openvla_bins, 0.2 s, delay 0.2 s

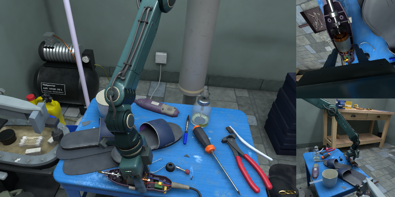R -12 230 665, 25 81 53, 15 -57 80, 53. Camera 624, 0 -78 -63

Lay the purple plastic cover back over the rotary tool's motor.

128 128 128 128 128 128 148
